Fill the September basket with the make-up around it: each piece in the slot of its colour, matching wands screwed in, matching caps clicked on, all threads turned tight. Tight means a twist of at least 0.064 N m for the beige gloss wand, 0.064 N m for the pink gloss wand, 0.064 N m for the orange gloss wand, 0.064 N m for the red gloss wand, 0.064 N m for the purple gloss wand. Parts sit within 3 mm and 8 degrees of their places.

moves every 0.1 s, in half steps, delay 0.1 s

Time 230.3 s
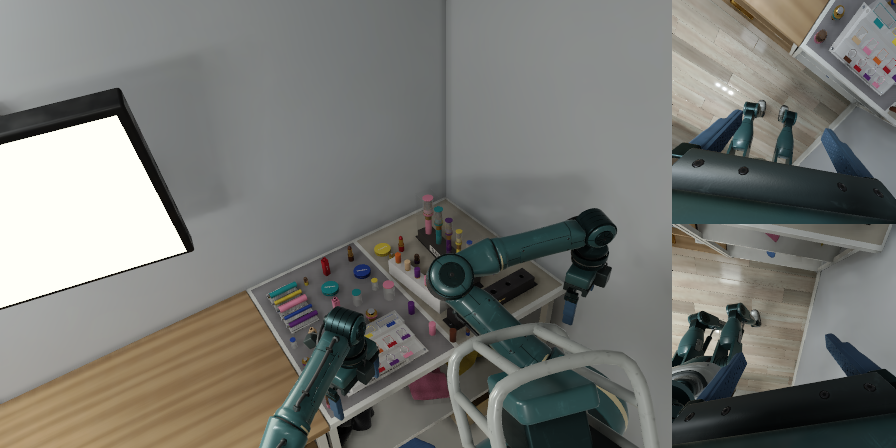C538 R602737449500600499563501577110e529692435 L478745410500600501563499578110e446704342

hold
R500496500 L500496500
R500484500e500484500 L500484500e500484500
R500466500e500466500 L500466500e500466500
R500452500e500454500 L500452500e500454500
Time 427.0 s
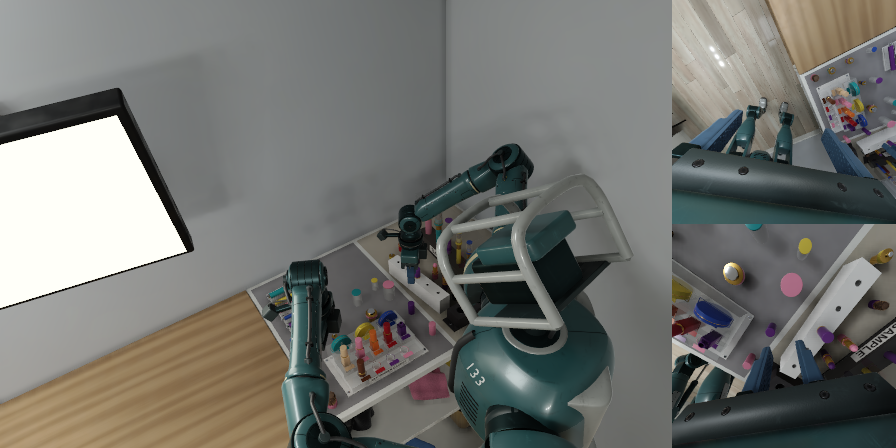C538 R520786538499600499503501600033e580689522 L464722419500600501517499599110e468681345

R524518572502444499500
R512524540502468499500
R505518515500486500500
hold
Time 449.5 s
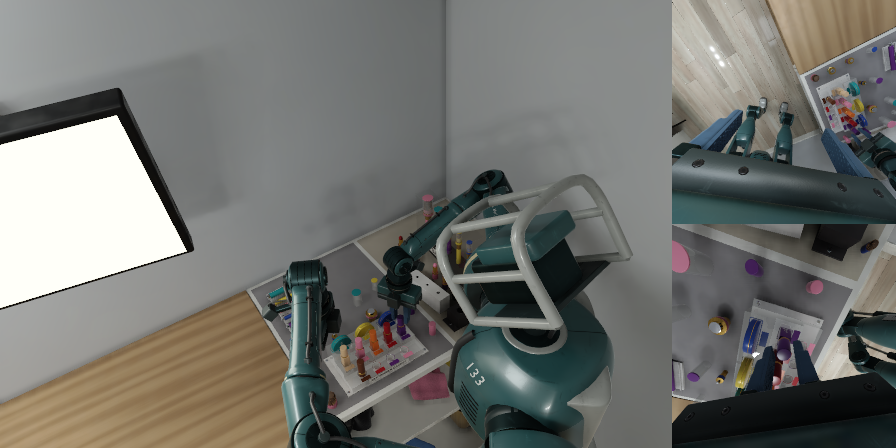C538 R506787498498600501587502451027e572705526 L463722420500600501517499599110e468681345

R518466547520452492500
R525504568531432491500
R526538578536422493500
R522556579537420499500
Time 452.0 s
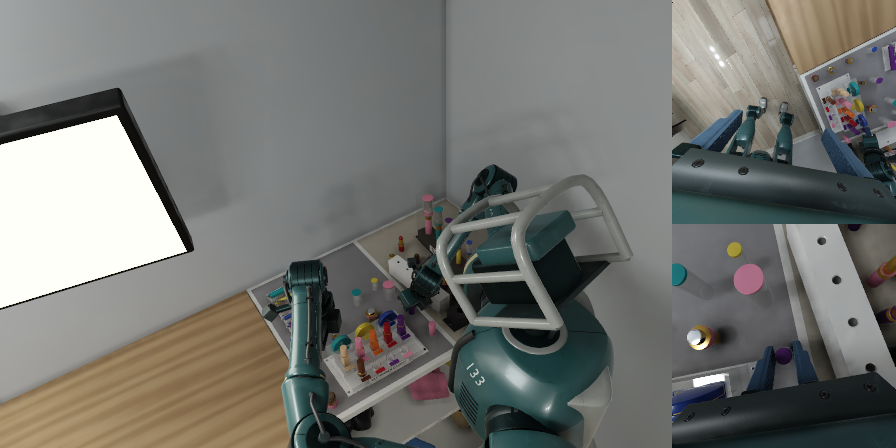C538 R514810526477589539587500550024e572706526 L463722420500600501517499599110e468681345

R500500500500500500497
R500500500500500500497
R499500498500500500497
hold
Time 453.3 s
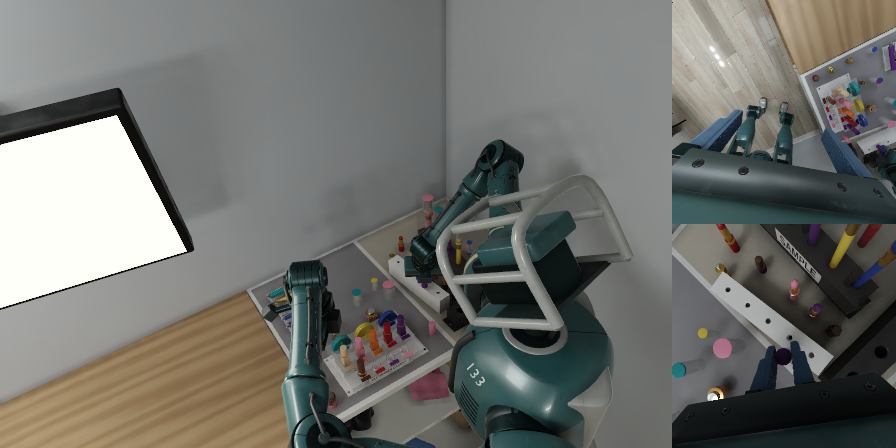C538 R531791538510592538597500474020e575683522 L463722419500600501517499599110e468681345

R569492548493602504500
R561500542495590504500
R542512527497562503500
R521520514499532502500
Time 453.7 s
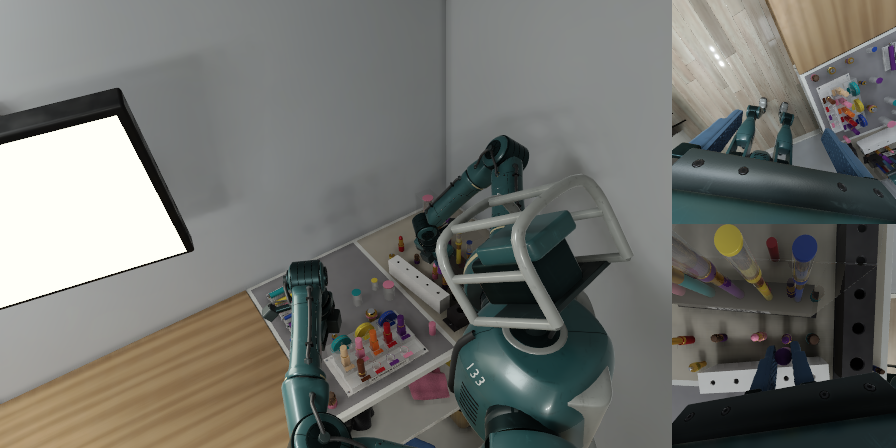C538 R544790547527594522562500422020e576682521 L463722419500600501517499599110e468681345

R507514504499512502500
R502506501500502500500
R500500500
hold
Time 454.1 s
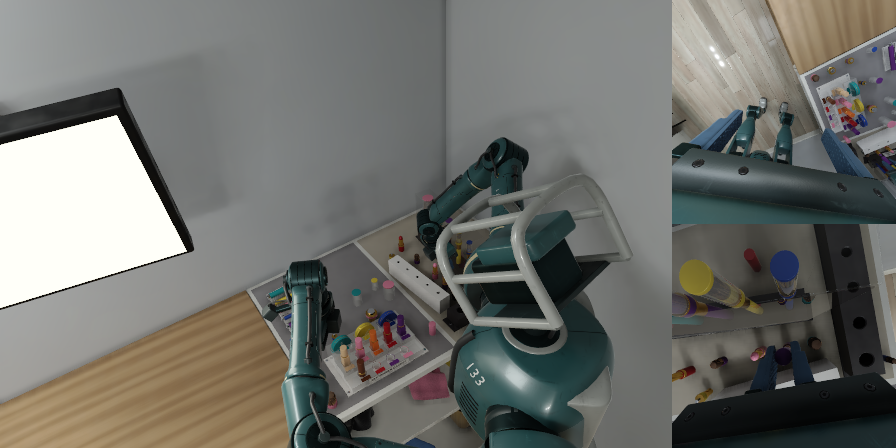C538 R547793549528595517550500413020e576684522 L463722420500600501517499599110e468681345

hold
hold
hold
R502506501494500508500
R503514503488500516500
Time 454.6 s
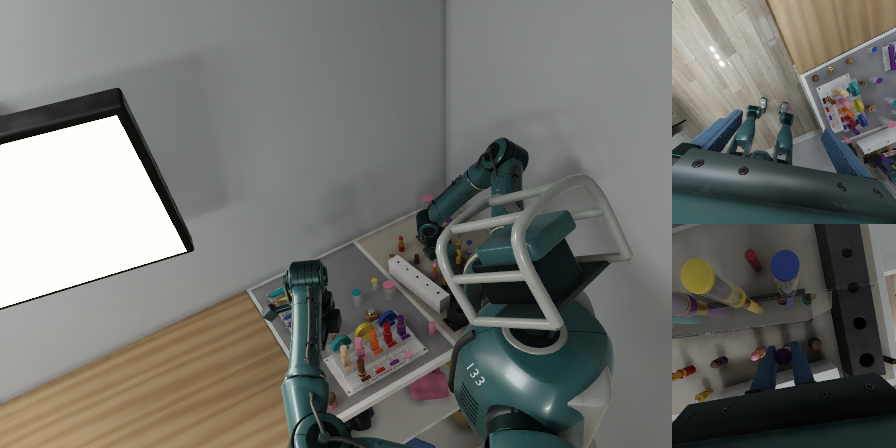C538 R547793549526595515550500413020e577683522 L463722419500600501517499599110e468681345

R501516504492500515500
R500516500496500507500
R499514498
R500512500
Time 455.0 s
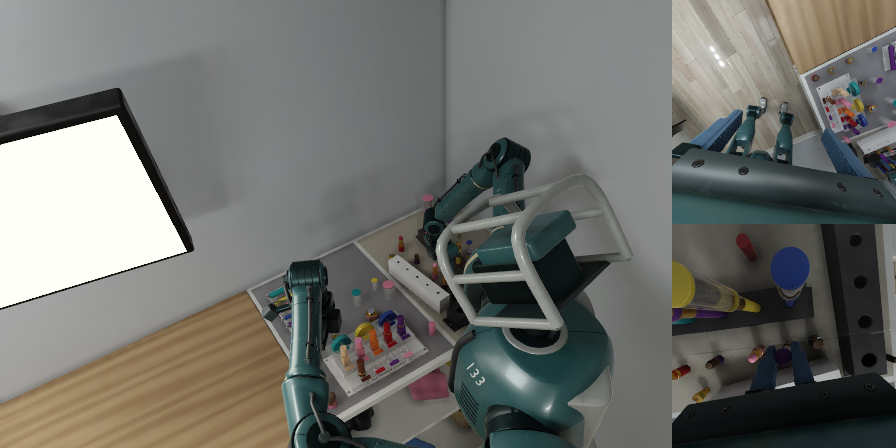C538 R547796549520597511550500413020e577684522 L463722420500600501517499599110e468681345

R500508500
R499506498501500498500
R497504497504500493500
R494502495508500485500
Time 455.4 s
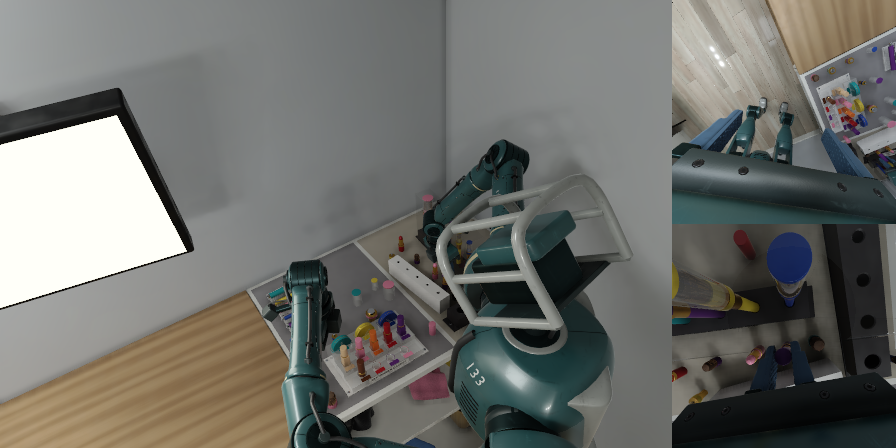C538 R547798549522597512550500413020e577686522 L464722419500600501517499599110e468681345

R493500496511500482500
R495502497511500480500
R498504499513500479500
R500504500513500481500
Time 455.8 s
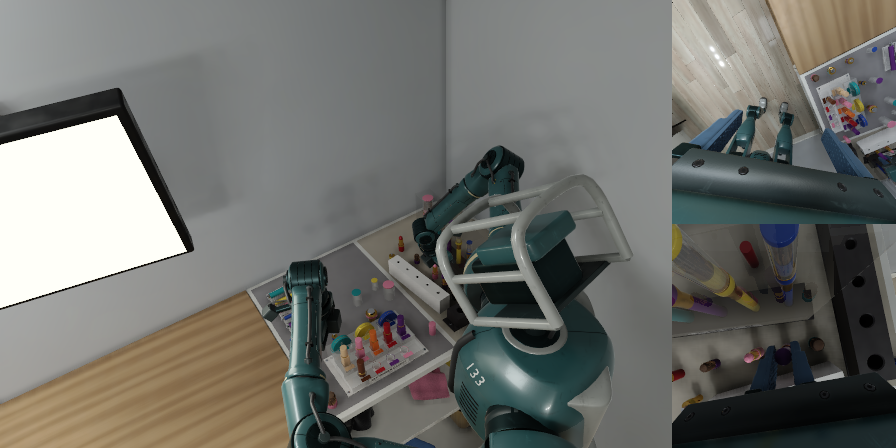C538 R546798548536591520550500413020e574692524 L463722419500600501517499599110e468681345

hold
R500500500503500495500
hold
hold
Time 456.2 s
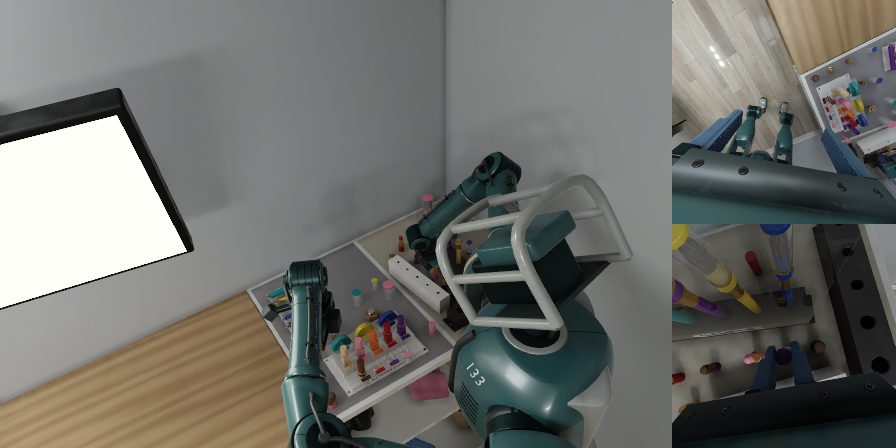C538 R546798548541588523550500413020e574695525 L463722419500600501517499599110e468681345

R500512500498500501490
R500524500498500501490
R502526499500500500490
R500518500
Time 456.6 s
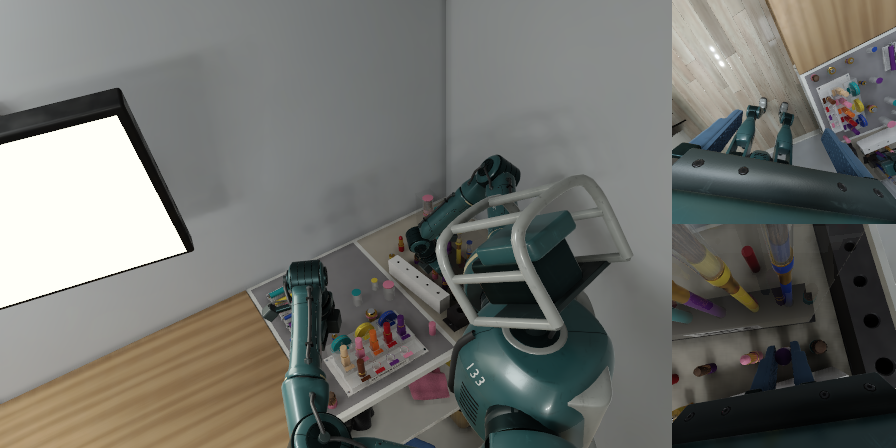C538 R546802548541588523550500413019e573698525 L463722420500600501517499599110e468681345

R500516500
R500518500
R500526500
R500532500
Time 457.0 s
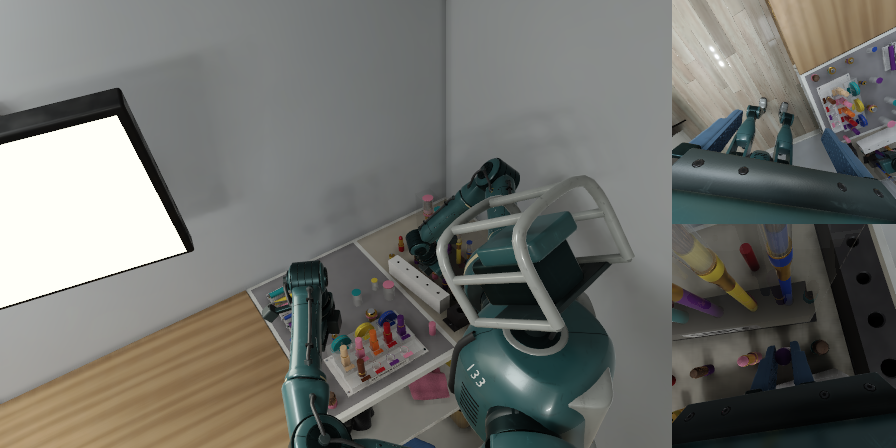C538 R546803548541588524550500413019e573700526 L464722419500600501517499599110e468680345

R500534500
hold
hold
R500520500
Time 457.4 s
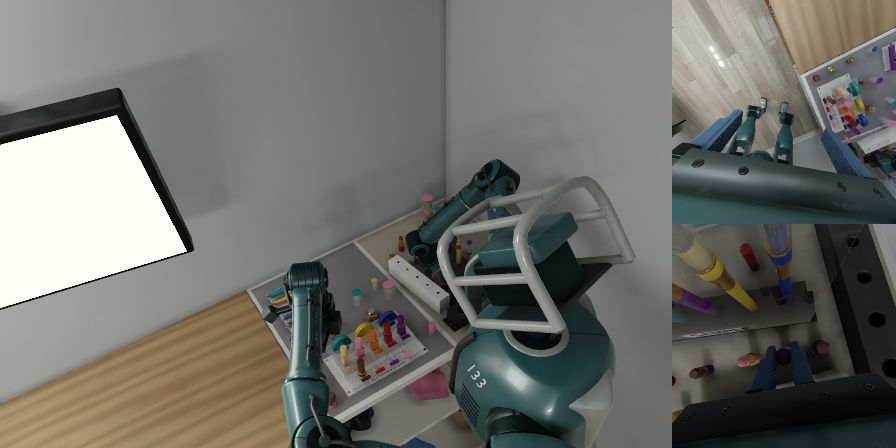C538 R546803548542588524549500413019e573701526 L464722419500600501517499599110e468681345

R500508500
R500494500
R499480498
R500478500
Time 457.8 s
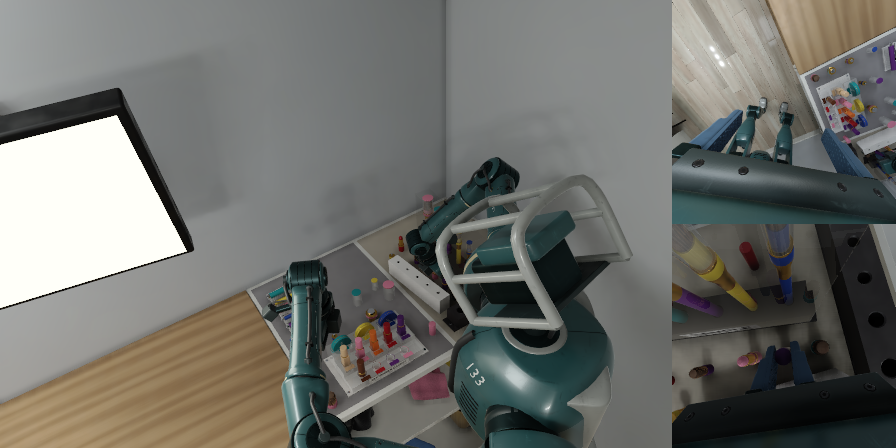C538 R546802548541588523550500413019e573698525 L463722420500600501517499599110e468681345

hold
hold
hold
hold
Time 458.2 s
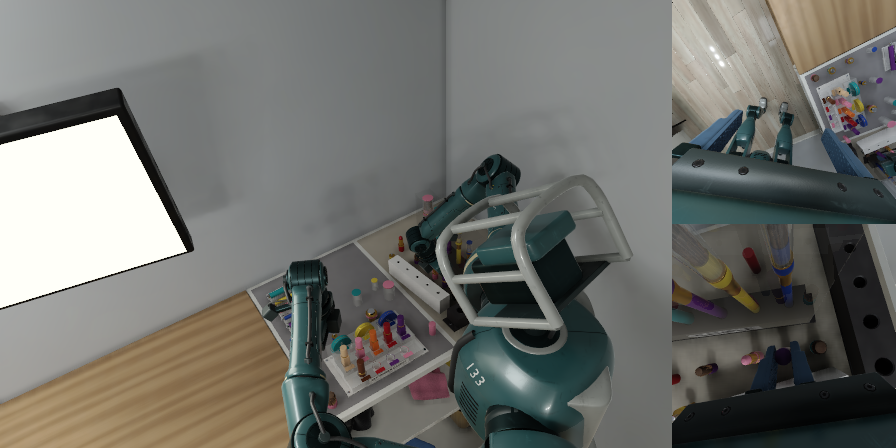C538 R546800548541588523550500413019e574697525 L463722420500600501517499599110e468681345

hold
R501472489500498500506
R499444475500494500500
R497428449500488500500
R496432424498482501500
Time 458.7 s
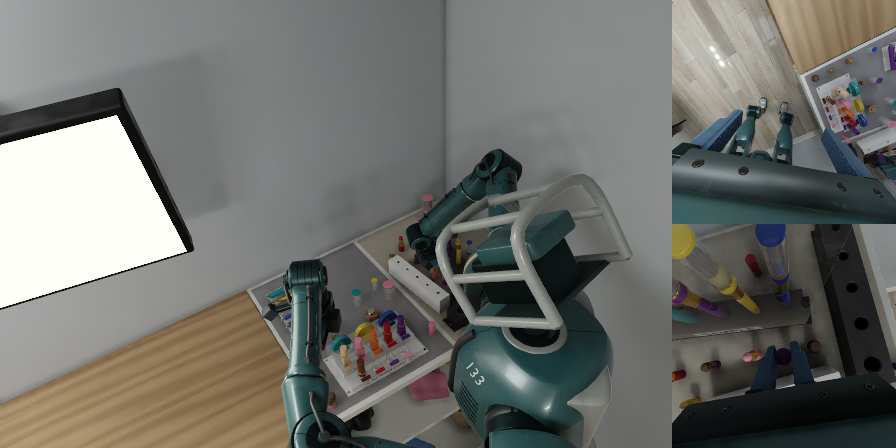C538 R546793545540588525552500415019e575687523 L463722420500600501517499599110e468681345

R486456400498476501500
R477482384500470500500
R465498379499468498500
R452500383499466498500
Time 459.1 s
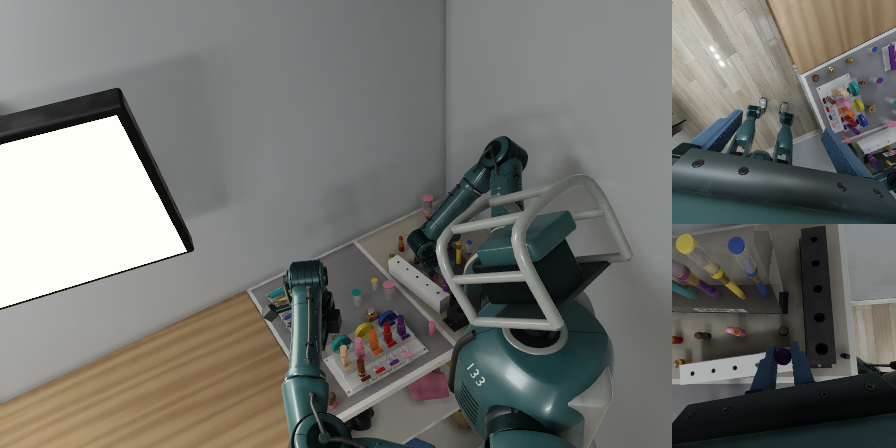C538 R542785523534589532568500427020e574687523 L463722419500600501517499599110e468681345

R440500393498466501500
R432500401498468501500
R432500420500472500500e461668495
R436500442500476500500
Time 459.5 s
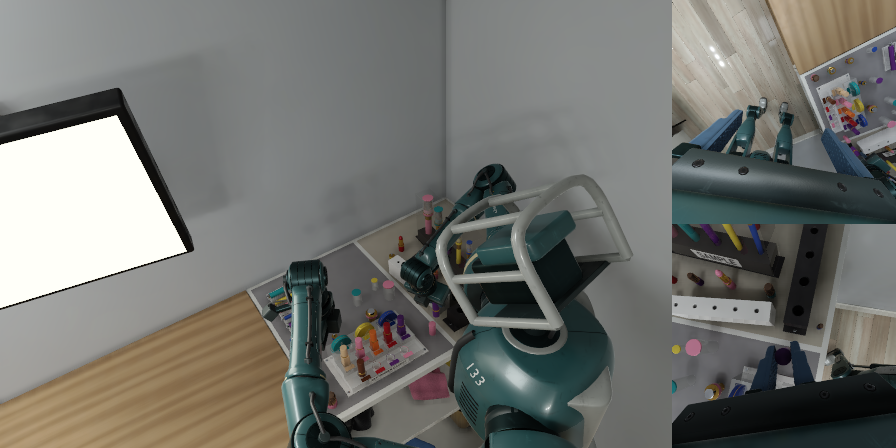C538 R528785501525589538583500445020e569718525 L464722420500600501517499599110e468681345

R439500452500478500500
R442502455500480500500e432560481
R437500459500480500500e414520486
R433498464500482500500e413500489
